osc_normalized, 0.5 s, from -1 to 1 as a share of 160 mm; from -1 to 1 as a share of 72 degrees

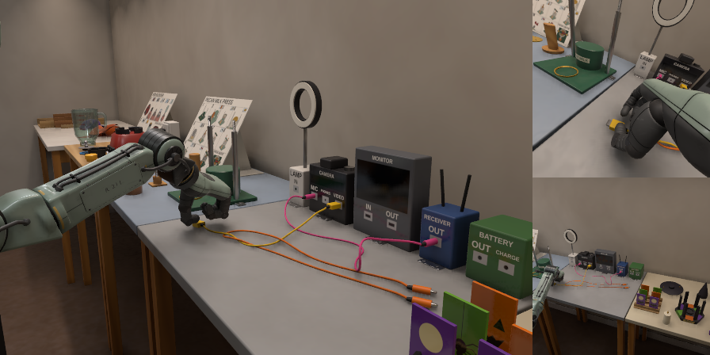R 250 395 15, -21 28 -94, 64 76 9, 7, tips 22 39 129, 24 76 131, 8 52 89, -14 48 79. Base. Camera 581 -569 346, -17 96 -22, 98 18 -2

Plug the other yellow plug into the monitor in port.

[-0.032, -0.038, -0.029, -0.133, 0.099, -0.023, 0.88, 0.000, 0.000, 0.000, 0.000, 0.000, 0.000, 0.000, 0.000, 0.000, 0.000, 0.000, 0.000, 0.000, 0.000, 0.000]
